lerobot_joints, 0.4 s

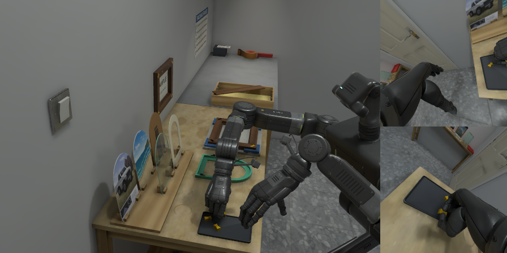R joints 110 30 -93 90 93 -53 2, 588 -18 19, 0 -1 -100, 52 86 0, 0, tips 18 34 107, 19 54 108, 7 44 72, -10 40 64, -21 39 58. L joints 120 46 -73 103 -104 94 -126, 564 202 193, 0 0 -100, -100 0 0, 96, tips 15 12 123, 21 -106 124, 4 -106 125, -13 -107 122, -28 -104 102. Torso joints 128. Base. Camera 968 862 804, -26 -86 -43, -96 27 3
{"right_j1.pos": 110.0, "right_j2.pos": 29.6, "right_j3.pos": -93.1, "right_j4.pos": 89.9, "right_j5.pos": 93.4, "right_j6.pos": -52.8, "right_j7.pos": 1.7, "right_grip.pos": 0, "right_thumb_x.pos": 17.5, "right_thumb_y.pos": 33.9, "right_thumb_z.pos": 106.8, "right_index_x.pos": 18.7, "right_index_y.pos": 54.1, "right_index_z.pos": 108.2, "right_middle_x.pos": 6.7, "right_middle_y.pos": 43.7, "right_middle_z.pos": 71.7, "right_ring_x.pos": -9.7, "right_ring_y.pos": 40.2, "right_ring_z.pos": 63.8, "right_little_x.pos": -21.1, "right_little_y.pos": 39.0, "right_little_z.pos": 57.7, "left_j1.pos": 119.7, "left_j2.pos": 46.5, "left_j3.pos": -72.6, "left_j4.pos": 102.9, "left_j5.pos": -104.3, "left_j6.pos": 94.4, "left_j7.pos": -126.4, "left_grip.pos": 100, "left_thumb_x.pos": 15.1, "left_thumb_y.pos": 12.0, "left_thumb_z.pos": 123.1, "left_index_x.pos": 21.1, "left_index_y.pos": -105.6, "left_index_z.pos": 124.2, "left_middle_x.pos": 4.0, "left_middle_y.pos": -106.2, "left_middle_z.pos": 125.3, "left_ring_x.pos": -12.5, "left_ring_y.pos": -106.9, "left_ring_z.pos": 121.5, "left_little_x.pos": -28.1, "left_little_y.pos": -104.4, "left_little_z.pos": 102.2, "t1.pos": 128.2, "forward.pos": 0.0, "left.pos": 0.0, "turn_left.pos": 0.0}

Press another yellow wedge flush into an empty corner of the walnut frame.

{"right_j1.pos": 117.1, "right_j2.pos": 37.2, "right_j3.pos": -89.8, "right_j4.pos": 95.3, "right_j5.pos": 99.0, "right_j6.pos": -59.5, "right_j7.pos": 2.9, "right_grip.pos": 0, "right_thumb_x.pos": 18.0, "right_thumb_y.pos": 36.4, "right_thumb_z.pos": 104.8, "right_index_x.pos": 19.2, "right_index_y.pos": 50.6, "right_index_z.pos": 106.3, "right_middle_x.pos": 6.7, "right_middle_y.pos": 43.8, "right_middle_z.pos": 67.0, "right_ring_x.pos": -9.7, "right_ring_y.pos": 40.2, "right_ring_z.pos": 59.9, "right_little_x.pos": -21.0, "right_little_y.pos": 39.0, "right_little_z.pos": 54.3, "left_j1.pos": 119.7, "left_j2.pos": 46.5, "left_j3.pos": -72.6, "left_j4.pos": 103.0, "left_j5.pos": -104.4, "left_j6.pos": 94.4, "left_j7.pos": -126.4, "left_grip.pos": 100, "left_thumb_x.pos": 15.0, "left_thumb_y.pos": 12.0, "left_thumb_z.pos": 123.1, "left_index_x.pos": 21.1, "left_index_y.pos": -105.6, "left_index_z.pos": 124.2, "left_middle_x.pos": 4.0, "left_middle_y.pos": -106.2, "left_middle_z.pos": 125.3, "left_ring_x.pos": -12.6, "left_ring_y.pos": -106.9, "left_ring_z.pos": 121.5, "left_little_x.pos": -28.2, "left_little_y.pos": -104.4, "left_little_z.pos": 102.2, "t1.pos": 128.6, "forward.pos": -0.1, "left.pos": 0.0, "turn_left.pos": 0.0}
